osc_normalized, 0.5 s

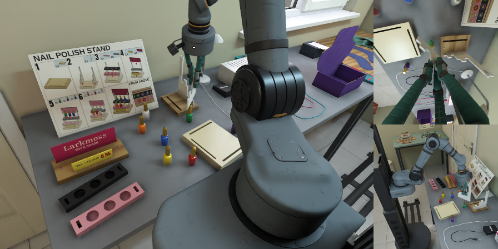R 551 -202 176, 12 -13 -98, 76 65 0, 11. Base. Camera -16 258 582, 61 -47 -64, -56 -82 8

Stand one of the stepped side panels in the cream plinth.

[-0.252, -0.015, -0.019, 0.013, -0.002, -0.546, 1.00, 0.000, 0.000, 0.000]
